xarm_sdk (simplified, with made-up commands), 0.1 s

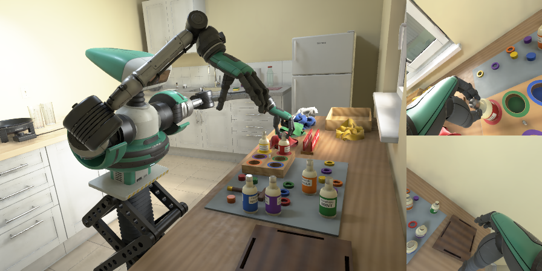R 534 -142 380, -1 0 -100, 100 0 -1, 96, tips 15 -12 123, 21 106 124, 4 106 125, -13 107 122, -28 104 102. L 502 449 133, 3 1 -100, -98 -18 -3, 15, tips 15 -31 124, 24 -61 126, 7 -59 126, -10 -43 56, -22 -42 51. Base. Camera 789 -793 509, -48 84 -27, 88 47 -8
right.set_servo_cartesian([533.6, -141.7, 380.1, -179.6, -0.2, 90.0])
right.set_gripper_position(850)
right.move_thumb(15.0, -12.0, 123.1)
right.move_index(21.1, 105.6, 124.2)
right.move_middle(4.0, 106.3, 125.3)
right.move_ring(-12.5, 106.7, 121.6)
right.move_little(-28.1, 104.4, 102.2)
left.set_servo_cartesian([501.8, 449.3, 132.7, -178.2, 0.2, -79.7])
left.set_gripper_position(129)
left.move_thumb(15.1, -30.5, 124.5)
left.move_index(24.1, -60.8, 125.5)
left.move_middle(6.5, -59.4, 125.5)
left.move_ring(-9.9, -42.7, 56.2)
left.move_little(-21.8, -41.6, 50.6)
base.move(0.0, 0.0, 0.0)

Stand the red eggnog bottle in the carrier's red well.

right.set_servo_cartesian([534.0, -141.4, 380.2, -179.6, -0.1, 90.0])
left.set_servo_cartesian([501.4, 449.5, 130.2, -178.5, 0.2, -79.8])
left.set_gripper_position(145)
left.move_thumb(15.1, -29.9, 124.5)
left.move_index(23.1, -62.8, 125.5)
left.move_middle(6.4, -60.0, 125.6)
left.move_ring(-9.9, -41.2, 56.2)
left.move_little(-21.4, -41.7, 50.5)
base.move(0.1, 0.0, 0.0)
